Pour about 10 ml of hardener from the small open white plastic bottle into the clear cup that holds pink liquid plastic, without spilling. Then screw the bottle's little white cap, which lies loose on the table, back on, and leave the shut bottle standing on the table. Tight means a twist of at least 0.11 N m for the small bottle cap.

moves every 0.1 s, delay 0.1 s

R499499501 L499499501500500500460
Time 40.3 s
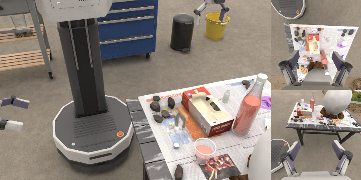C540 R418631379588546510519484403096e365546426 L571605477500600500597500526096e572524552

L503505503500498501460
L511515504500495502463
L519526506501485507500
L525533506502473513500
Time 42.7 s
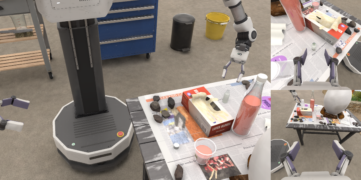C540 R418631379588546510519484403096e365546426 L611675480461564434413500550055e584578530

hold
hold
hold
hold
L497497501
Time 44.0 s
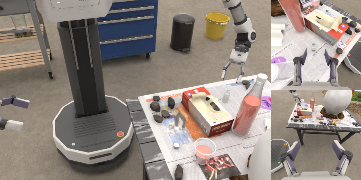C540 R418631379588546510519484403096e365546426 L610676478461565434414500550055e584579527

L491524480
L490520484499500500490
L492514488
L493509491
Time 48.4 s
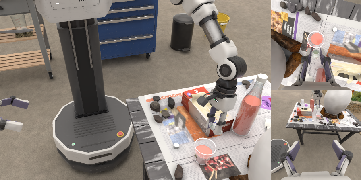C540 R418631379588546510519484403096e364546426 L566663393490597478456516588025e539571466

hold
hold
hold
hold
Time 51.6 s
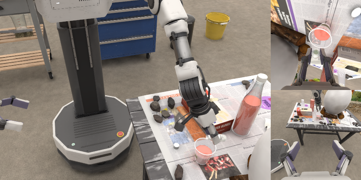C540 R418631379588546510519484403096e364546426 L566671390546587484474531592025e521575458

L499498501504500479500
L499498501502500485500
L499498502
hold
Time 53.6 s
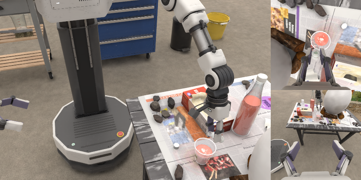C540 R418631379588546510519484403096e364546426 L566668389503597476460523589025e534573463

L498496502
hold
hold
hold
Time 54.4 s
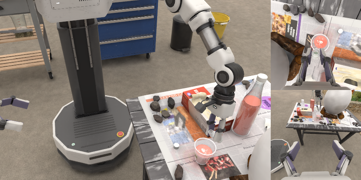C540 R418631379588546510519484403096e364546426 L566666389491596473458521588025e538575465

hold
hold
hold
hold
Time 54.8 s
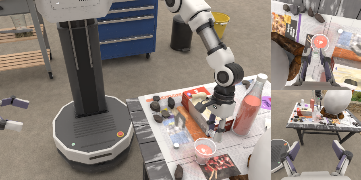C540 R418631379588546510519484403096e364546426 L565666389491596473458521588025e538575465

R506501505500500500460 L487495504500500502500
R514503508500500500460 L473491506499500505500
R524506513501500500462 L456485509497500512500
R531508516502499499500 L446483511496500519500
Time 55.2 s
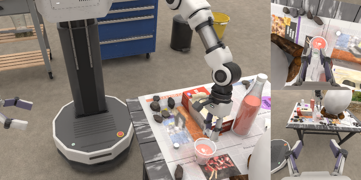C540 R420632380588546510519485403073e366546426 L561665390489595472458521588025e537570465

R538510520504499499500 L440481512495500525500
R543511521505499499500 L438482511494501528500
R545512522505499500500 L438482511494501529500
R545512523504499499500 L438482511493501529500
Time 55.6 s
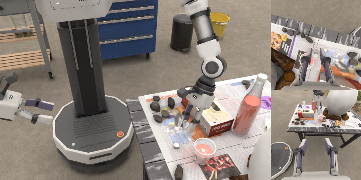C540 R434636386588545513520489403055e378547425 L540659394463587467453513587025e536558465

R545512523504499499500 L437482511493501530500
R546513522505499499500 L437482511493500530500
R545515519505499499500 L437482511493501530500
R544516516504499499500 L438483511493501529500
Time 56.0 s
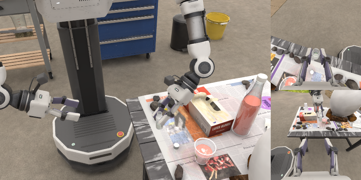C540 R452641394588544517522495403055e393550427 L516653398435565461450502587025e533555465

R540516513 L438483511493501528500
R534514510 L441483510494500525500
R526512508 L450486509496500518500
R520509506 L463490507497501510500
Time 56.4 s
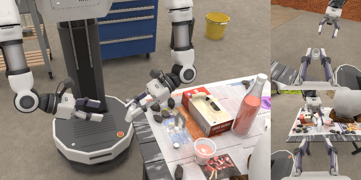C540 R468647399588542520523498403055e406557429 L493647402417536457451491587025e526558461

R516507505500500500500 L479494505
R516506504 L491497503
R515507505 L498498502500500500500
R513506505500500500485 L500499501
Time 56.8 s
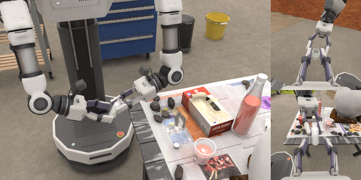C540 R475651401588542520523499403055e411561431 L483645404414527457453489587025e521558459

R508503504
hold
hold
R498499501500501499480
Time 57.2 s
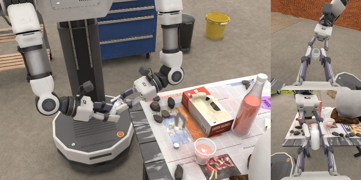C540 R480653402588542521523499403040e414563432 L484645404414527457453489587025e521558459

hold
R499499501500500500500 L499499501
R500499500500500500492
hold
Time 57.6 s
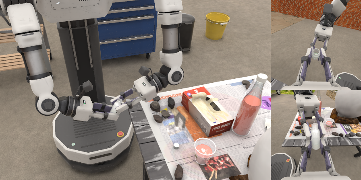C540 R479653402589542520523499403024e414563432 L484644403414527457452489587025e521558459

hold
hold
L499499501
hold
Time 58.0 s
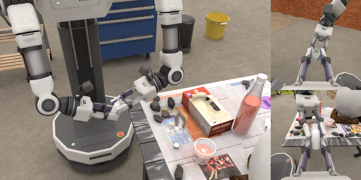C540 R479653402589542520523499403024e414564432 L484645403414528457452489587025e521558459

hold
R499499501
L499499501
hold
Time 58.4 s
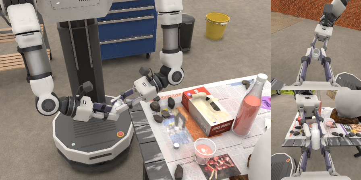C540 R479653402589542520523499403024e414564432 L484645403414528457453489587025e521558459

hold
hold
L499499501500500500517
hold
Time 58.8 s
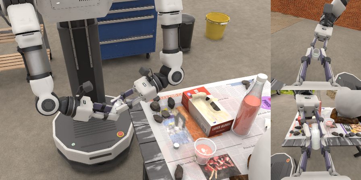C540 R479653402589542520523499403024e414564432 L484645403414527457453489587025e521558459

hold
hold
L502498502
L510496507
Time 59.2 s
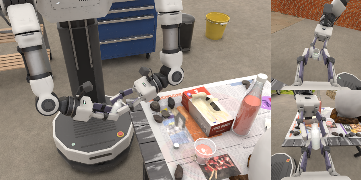C540 R479653402589542520523499403024e414564432 L484645403414527457453489587042e521558459

L521495512500500499500
L535498515501502495500
L545504514503504489500
L546513509505507481500
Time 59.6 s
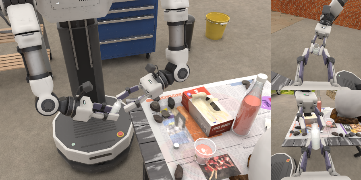C540 R479653402589542520523499403024e414564432 L491644407414529457453490588042e527556462

L541520502506509474500
L536526497507510469500
L534528494507510468500
L534529494507510467500
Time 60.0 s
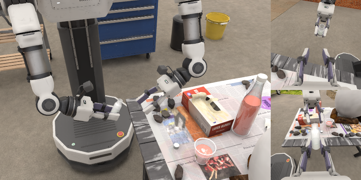C540 R480653402589542520523499403024e414564432 L508651408423556469461496592042e534554465

L534529494507510467500
L533530495507510468500
L532531495507510468500
L531532495507510468500
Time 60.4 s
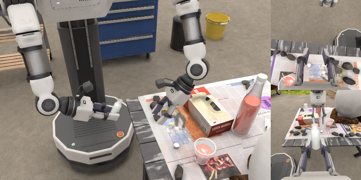C540 R479653402589542520523499403024e414564432 L521662406449584484473502596042e530556463

L529533494507510468500
L527535494506509470500
L525536495505508473500
L519533497503505482500
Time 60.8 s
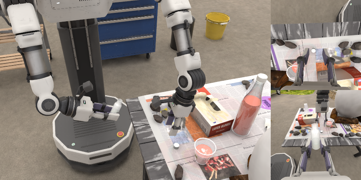C540 R479653402589542520522499403024e414564432 L533675404484599497487501599042e523565459

L512526498
L506515500
hold
hold
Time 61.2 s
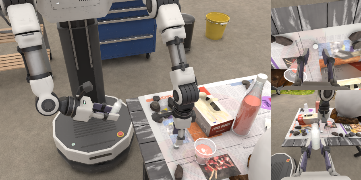C540 R479653402589542520523499403024e414564432 L539686402499600501491499600042e521577458

hold
hold
hold
hold
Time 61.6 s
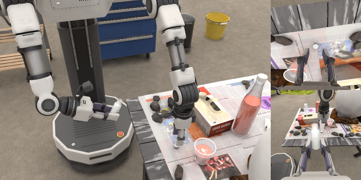C540 R479653402589542520523499403024e414564432 L539686402499600500491500600042e521577458

hold
hold
L499498500
hold
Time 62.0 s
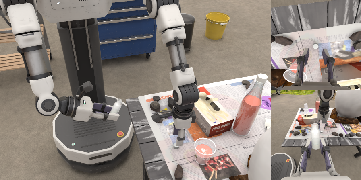C540 R479653402589542520523499403024e414564432 L539686402499600500491500600042e521577458

hold
hold
L499507501
L499515502
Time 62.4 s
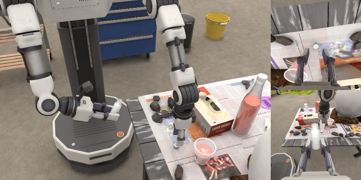C540 R479653402589542520523499403024e414564432 L539686402499600500491500600042e521578458

L499522502
L499521502500500499492
L499518502
L499513502
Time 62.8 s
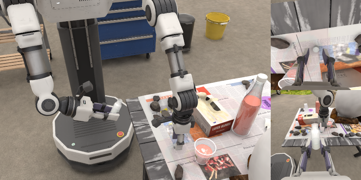C540 R479653402589542520523499403024e414564432 L539693402500600501491499600041e520586458

L499507501
hold
hold
L499498502499500500484
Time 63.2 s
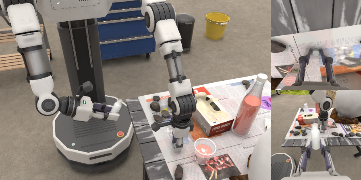C540 R479653402589542520523499403024e414564432 L539697402500600501491499600034e520591459

hold
hold
L499498502500500500496
hold
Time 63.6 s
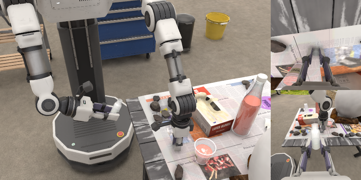C540 R479653402589542520523499403024e414564432 L539697402500600500491500600021e520590459

hold
L499486501
L499472501
L496453501500499503500
